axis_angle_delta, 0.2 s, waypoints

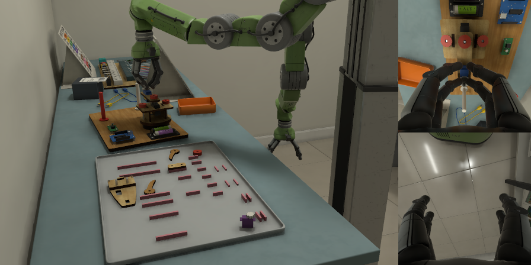R 71 -458 519, 0 0 -100, 99 13 0, 126, tips 18 -74 147, 18 74 147, -18 74 147, -18 -74 147. L 596 -79 969, 0 1 -100, 90 44 1, 6, tips 18 10 147, 18 -12 147, -18 -11 147, -18 11 147. Base. Camera 314 1284 1314, 8 -93 -36, -100 -7 -3

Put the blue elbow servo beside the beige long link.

right position: 0.0 0.0 0.0; thumb: 0.0 0.0 0.0; index: 0.0 0.0 0.0; middle: 0.0 0.0 0.0; ring: 0.0 0.0 0.0
left position: 0.0 0.0 0.0; gripper: 0.0; thumb: 0.0 -0.5 0.0; index: 0.0 0.5 0.0; middle: 0.0 0.5 0.0; ring: 0.0 -0.6 0.0
base: 0.0 0.0 0.0
